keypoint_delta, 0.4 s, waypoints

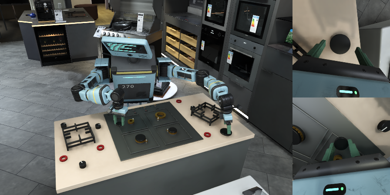R -178 870 1209, -1 100 0, -95 -1 32, 42. L 527 892 1189, 20 98 -3, -11 0 -99, 95. Base. Camera 1812, 0 49 87, 100 0 0

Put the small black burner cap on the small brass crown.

R560490570493500513507500487 L499500500500500500500499500 B500500500
